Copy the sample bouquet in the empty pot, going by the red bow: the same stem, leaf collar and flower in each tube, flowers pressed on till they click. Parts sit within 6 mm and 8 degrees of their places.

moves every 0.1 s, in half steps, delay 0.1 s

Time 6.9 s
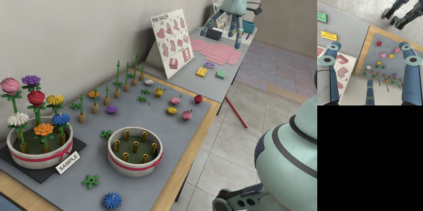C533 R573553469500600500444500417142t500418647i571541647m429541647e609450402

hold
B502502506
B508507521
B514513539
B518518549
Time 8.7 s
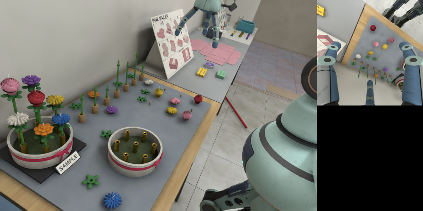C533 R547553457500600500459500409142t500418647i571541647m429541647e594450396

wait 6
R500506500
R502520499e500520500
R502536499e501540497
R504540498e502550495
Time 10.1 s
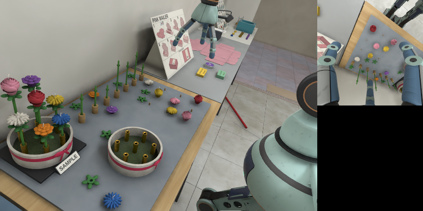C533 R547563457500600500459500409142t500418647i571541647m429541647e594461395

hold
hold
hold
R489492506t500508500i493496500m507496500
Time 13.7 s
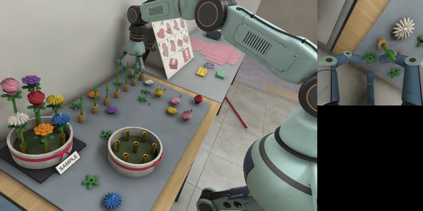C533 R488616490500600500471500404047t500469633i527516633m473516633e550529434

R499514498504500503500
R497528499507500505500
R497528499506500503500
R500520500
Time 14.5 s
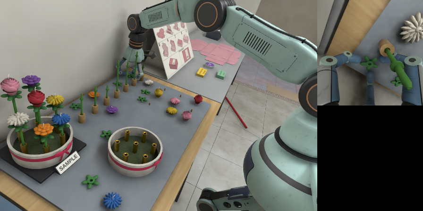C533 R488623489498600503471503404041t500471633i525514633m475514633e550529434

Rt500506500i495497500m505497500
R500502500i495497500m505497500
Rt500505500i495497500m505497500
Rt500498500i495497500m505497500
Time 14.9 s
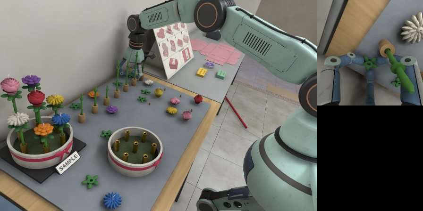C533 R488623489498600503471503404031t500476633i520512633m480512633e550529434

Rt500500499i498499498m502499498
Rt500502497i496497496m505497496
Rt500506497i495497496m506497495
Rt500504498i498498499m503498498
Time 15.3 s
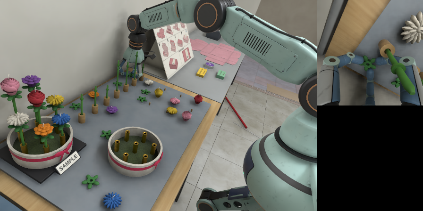C533 R488624490498600503471503404027t500475632i518511631m484510631e550529434

Rm500499500
hold
R500496500i499497499
R500482500
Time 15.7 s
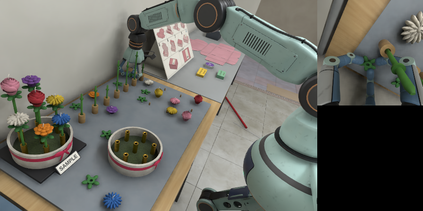C533 R488623489498600503471503404027t500475632i518511632m484510631e550529434

R502462499
R504436500
R508418498
R518408495497500499500m499498500
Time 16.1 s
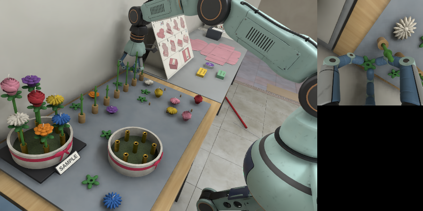C533 R489610489498600504471503404027t500475632i518511632m484510631e552520432

R528412492
R534424491496500497500t500504497i499496499
R537442489t500505497m500497500
R536466490496500497500i500496499m500498500
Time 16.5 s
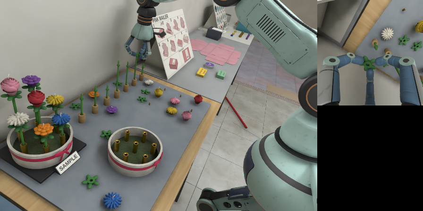C533 R496594487498600502471501404027t500475632i517511631m483509631e557505429

R530486493496500497500t500504497m499498500
R520506496
R508518498
R502514499499500498500
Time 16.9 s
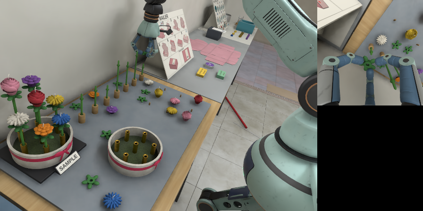C533 R501594486499600500471500404027t500475632i518510631m483509631e559502429

hold
hold
R501516493
R501530488
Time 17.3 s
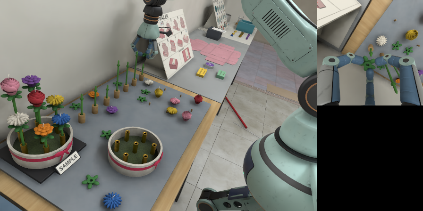C533 R501596486500600500471500404027t500475632i518510631m483509631e559503429

R499532489
R499530494
R500530496
R501528497
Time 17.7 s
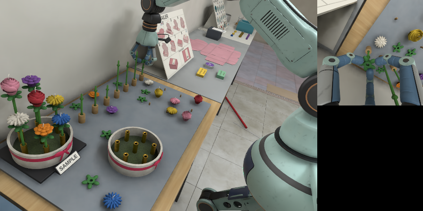C533 R501603484500600500471500404027t500475632i518510631m483509631e557505429

R502526499
R501522502t500504498i501498500m499499500
R500514500t500501499i500499500m500499500
R500504500t500499500i501501500m499501500
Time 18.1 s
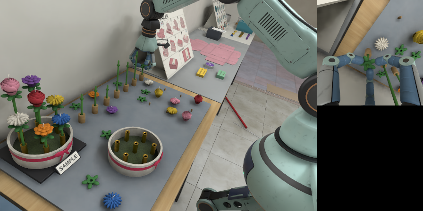C533 R501607484500600500471500404027t500475632i518511631m483509631e557507430

Rt500496500i503502500m497502500
Rt500495500i505503500m495503500
Rt500490503i510505502m489506502
Rt500495502
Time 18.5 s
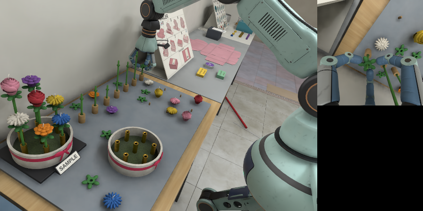C533 R501607484500600500471500404038t500469632i522513632m479512631e557507430

Rm493504502
hold
Rt500501500
Rm499501501
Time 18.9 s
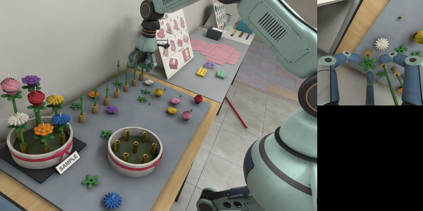C533 R501607484500600500471500404049t500467634i528516633m472516634e557507430

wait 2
R500480500
R500456500t500499501i501501502m499501501
R495432498500498500500
R488420495500494500500
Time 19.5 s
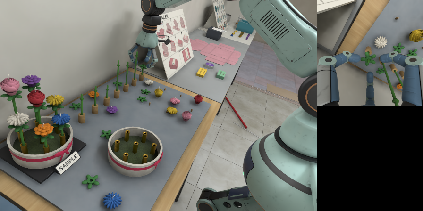C533 R500598484500600500471500404051t500467635i529517635m471517634e558503428

R477418483501488502500
R466426466499482503500
R458440446499478503500
R452454430499472503500
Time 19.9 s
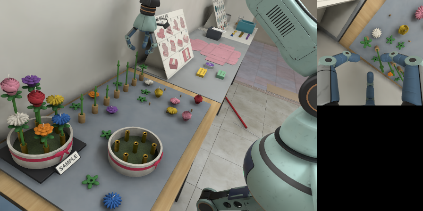C533 R494582476498600500484500401051t500466635i529517635m471517635e558496423

R448466419500468504500
R444478412500468504500
R444486412500468504500
R440492412500466504500
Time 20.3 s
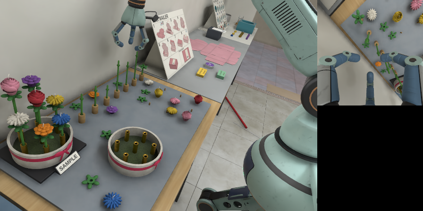C533 R482577458495600500508500400052t500466635i529517635m471517635e556492413

R435500417501468506500
R434510422501470506500
R437524432502472504500
R444540441502476504500
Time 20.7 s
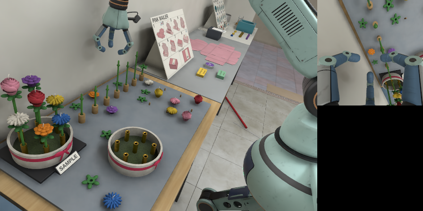C533 R468579440492600500531502405052t500466635i529517635m471517635e549496406

R460558458500482504500
R473572471500488504500
R485586485501494502500
R494596494
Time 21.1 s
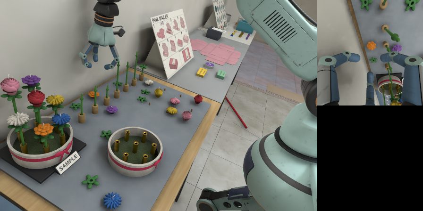C533 R461594433490600499541503409052t500466635i529517635m471517635e543503405

R500590500
R503574501
R503552501
R500536500
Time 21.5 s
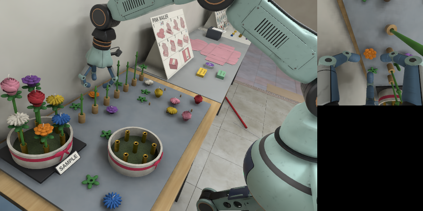C533 R461611433490600499541503409052t500466635i529517635m471517635e540511406

R500518500
hold
hold
hold
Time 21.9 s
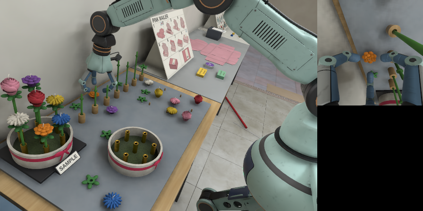C533 R461613433490600499541503409052t500466635i529517635m471517635e539512406

R497518499
R494536497
R495536498
R498528501t500506498i496497498m504497498
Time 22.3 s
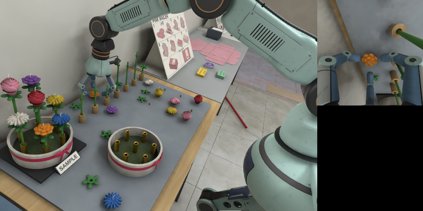C533 R460619433490600499541503409052t500466635i529517635m471517635e538516407

R500516500
hold
Rt500501499i498499499m504498499
R500500500i495497499m505498500
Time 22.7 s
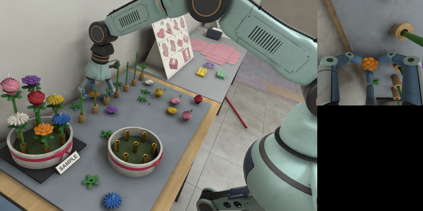C533 R460621433490600499541503409042t500472633i526514633m475514633e537517407

Ri495497499m505498500
Rt500496501i495497499m504497500
Rt500503500i498499499m502499499
Rt500507498i494497497m506497496
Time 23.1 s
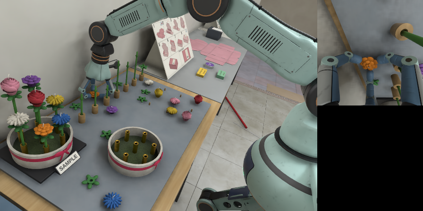C533 R460621433490600499541504409038t500470633i522512633m478512633e537517407

Rt500511495i490495494m510495493
Ri489494493m511494493
Rt500507497m510495495
hold
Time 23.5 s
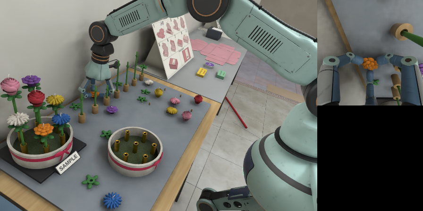C533 R460621433490599499541504409033t500474632i521512631m479512632e537517407

R500498500i490495495
R500484500
R500462500
R500436500
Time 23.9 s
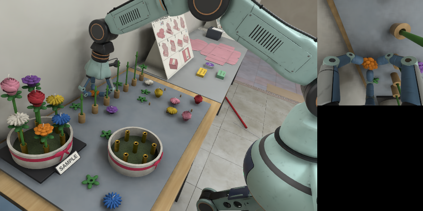C533 R460617433490599499541504409033t500474632i521512631m479512632e538515406

R500416500
R500404500
R501400502
R507404510499502498500
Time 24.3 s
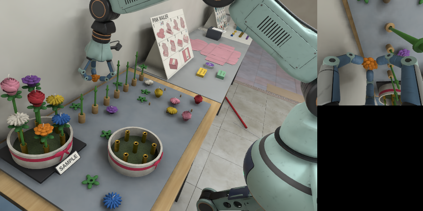C533 R460597433490599500541504409033t500474632i521512631m479512632e542504405

R518414517499504498500
R533428532499508498500m510496494
R548438547498512496500
R559454559497514495500
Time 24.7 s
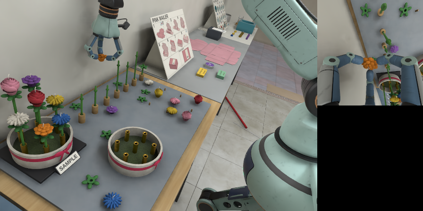C533 R467580440491600499535503406033t500475632i521512631m479512632e549495406

R565466567500516496500
R569478574500518496500t500507496m511497495
R569486579499520494500
R564494582499520494500
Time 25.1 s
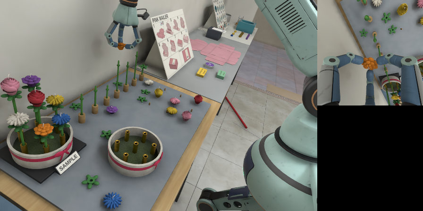C533 R482574456495600500522501402033t500475632i521512631m479512632e557490412

R559498582500520496500
R558508584500520496500
R553518583500518496500
R546534573502516495500
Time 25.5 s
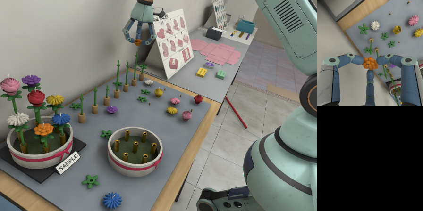C533 R495576475497600499507500400033t500475632i521512631m479512632e560493421

R536548560502514495500
R524558541501510497500
R513560525502506499500
R507550512
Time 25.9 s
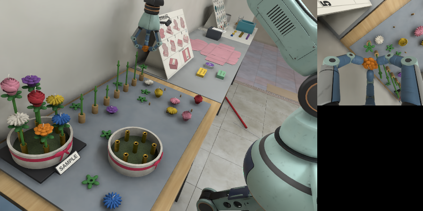C533 R501588485500600500499500400033t500475632i521512631m479512632e560499427

R502532504500500500500
R500516500
R500506500
hold
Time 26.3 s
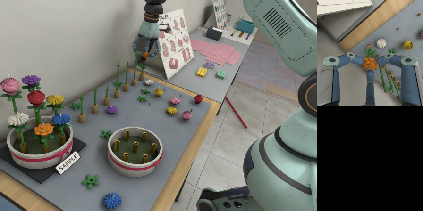C533 R501593485500600500499500400033t500475632i521512631m479512632e559501428

hold
R502508499506500511500
R504518498510500519500
R507520496512500523500
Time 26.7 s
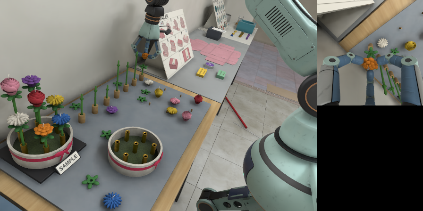C533 R501595485493600504499503400033t500475632i521512631m479512632e561497427

R505520497512500523500
R504518500508502514500i490496496m511498495
R503518501
R500518500500500500500
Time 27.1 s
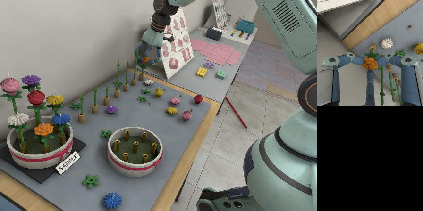C533 R502599485482598509498509400033t500475632i521513632m479513632e564493425

R500514500t500506497i489495495m512497494
R500508500
hold
R500508500
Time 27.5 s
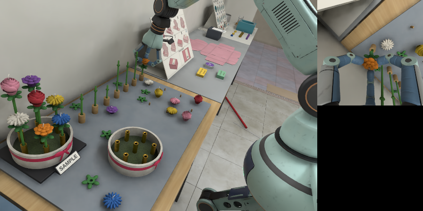C533 R501600485482598509498509400033t500476631i521513632m479513632e564494426

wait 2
R499504498
R497500499
R495498498
R495500498
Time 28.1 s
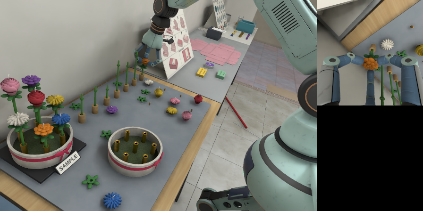C533 R501600485482598509498509400033t500476632i521513632m479513632e563494426

R497504499
R500508500
R500510500
R500512500
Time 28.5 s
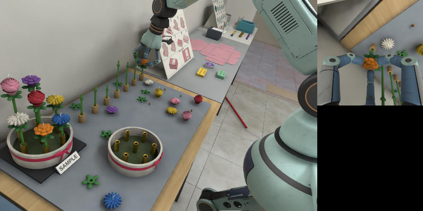C533 R501601485482598509498509400033t500476632i521513632m479513632e563495426

hold
hold
R502502499
hold
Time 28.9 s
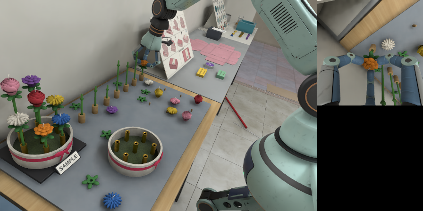C533 R501602485482598509498509400033t500476632i521513632m479513632e563495426

R500502500
hold
Rt500505498i488495494m511498495
Rt500503499i493497497m507499497
Rt500501500i498499500m501500500
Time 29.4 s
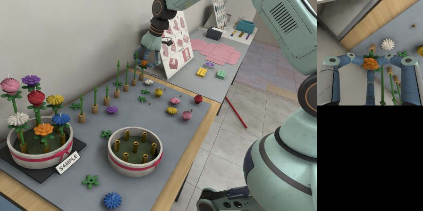C533 R501602485482598509498509400033t500476632i521513632m479513632e563495426

Rt500498500i501501500m499501500
Rt500496500i503502500m497502500
Rt500492501i506503501m494504501
Rt500493501i506503501m493504501
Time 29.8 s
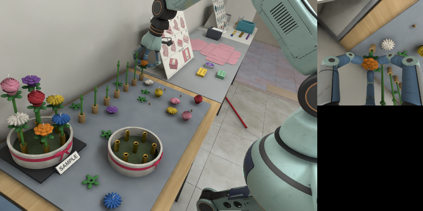C533 R501602485482598509498509400040t500472632i524515632m477515632e563495426

Ri504502501m493503501
Rt500499501i502500500m497501501
hold
Rm501499500
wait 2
